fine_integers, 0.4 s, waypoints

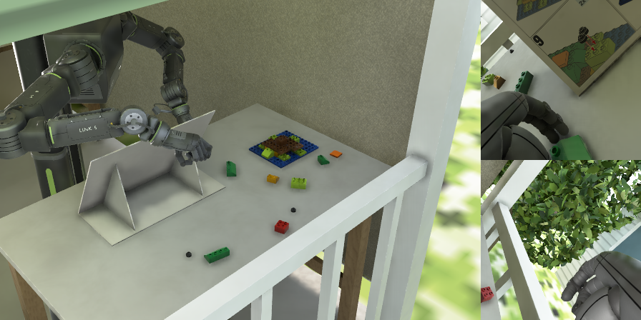R 418 -441 274, 34 0 -94, 94 0 34, 15, tips 14 20 91, 14 59 91, 5 37 62, -8 34 55, -17 33 50. L 334 47 19, 0 0 -100, -64 77 0, 46, tips 13 -10 104, 20 -68 105, 5 -68 105, -8 -34 55, -18 -33 50. Base. Camera 546 -1660 1077, -1 84 -55, 100 2 0
41786,-44131,27375,20316,20333,3544,1504,1384,2004,9077,1408,5875,9129,520,3661,6236,-806,3417,5538,-1747,3296,4965,33352,4744,1924,-10613,29556,-75,4560,1278,-1004,10431,1960,-6801,10504,519,-6846,10523,-829,-3402,5531,-1755,-3319,5005,0,0,0

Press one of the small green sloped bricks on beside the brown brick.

41781,-44151,27361,20311,20328,3558,1517,1369,2013,9055,1408,5884,9133,520,3666,6160,-810,3434,5480,-1725,3291,4964,33363,4768,1810,-10608,29552,-65,3590,1279,-1523,10432,1960,-6301,10504,518,-6322,10523,-831,-3415,5527,-1731,-3327,5012,8,-7,-4
